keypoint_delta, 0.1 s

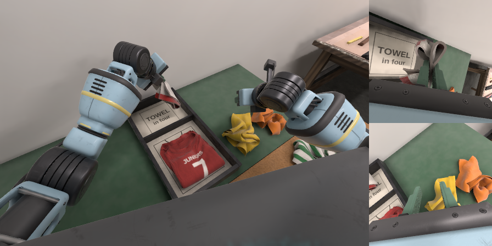R 211 419 431, -6 75 66, 100 1 8, 40. L -91 406 519, 21 79 57, 72 -52 46, 9. Base. Head -15 52. Camera 1398, 0 79 61, 100 0 0

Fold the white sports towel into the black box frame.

R500500500 L500500501497502499504498503 B500500500
